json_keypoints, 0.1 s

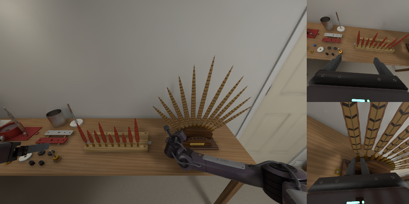R 664 -158 99, 86 -33 -39, 0 -77 64, 15. L 387 419 326, 71 0 -71, 0 -100 0, 100. Base. Head 0 31. Camera 144 2 651, 85 0 -52, 0 -100 0
{"right": {"points": [560.5, -118.4, 146.3, 663.6, -144.3, 88.0, 663.5, -171.4, 110.4]}, "left": {"points": [302.1, 418.6, 410.9, 387.4, 358.4, 326.5, 387.0, 478.7, 326.1]}, "base": [0.0, 0.0, 0.000], "head": [-0.001, 0.549]}

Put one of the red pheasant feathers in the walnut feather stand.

{"right": {"points": [528.5, -104.7, 150.0, 631.6, -121.6, 86.6, 631.5, -159.2, 113.1]}, "left": {"points": [302.0, 418.7, 410.9, 387.2, 358.5, 326.5, 386.9, 478.8, 326.1]}, "base": [0.0, -0.1, 0.000]}
